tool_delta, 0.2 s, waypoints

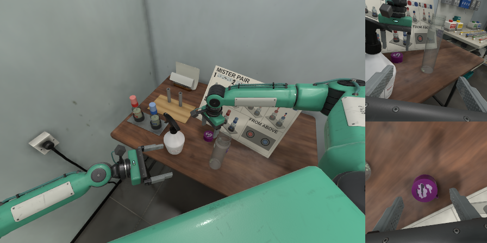R 132 596 458, 0 100 -1, -50 1 86, 80. L -67 519 256, 92 20 33, 33 0 -94, 110. Base. Head -18 49. Camera 667, 0 76 65, 100 0 0

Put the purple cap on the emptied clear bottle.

R500499511 L500500500500500500500 B500500500
